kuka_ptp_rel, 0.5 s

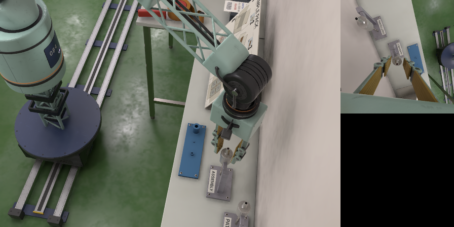R joints 28 56 58 0 67 -92, 923 -473 193, 0 0 -100, -90 44 0, 48. Torso joints 174. Camera 850 -1036 1172, -10 56 -82, 98 18 0

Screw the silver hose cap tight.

PTP_REL {A1 -0.06, A2 -0.01, A3 0.00, A4 -0.18, A5 0.01, A6 -44.24}
